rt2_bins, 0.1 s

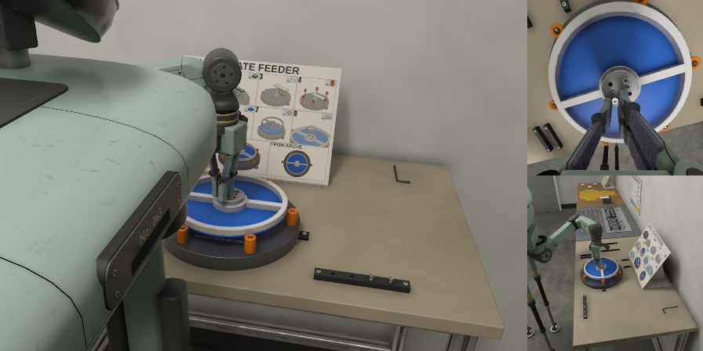R 605 -86 102, 0 0 -100, -31 -95 0, 9. Base. Camera -261 -306 589, 88 14 -45, 17 -98 4

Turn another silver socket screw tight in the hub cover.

0 129 128 128 128 128 81 244 128 128 128
